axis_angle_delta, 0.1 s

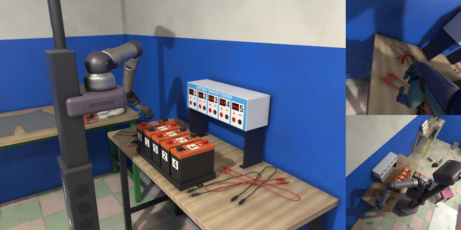R 462 399 877, 4 6 -100, 83 -56 0, 11, tips 17 28 106, 18 66 108, 6 43 74, -10 40 66, -21 39 60. Base. Camera -305 -1214 1502, 49 81 -32, 85 -52 -2

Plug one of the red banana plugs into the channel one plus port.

position: 1.3 1.2 0.0; rotation: -0.03 0.02 1.00 8.1; gripper: 1.1; thumb: 0.0 0.0 0.0; index: 0.0 0.0 0.0; middle: 0.0 0.0 0.0; ring: 0.0 0.0 -0.1; little: 0.0 0.0 0.0
base: 0.0 0.0 0.0
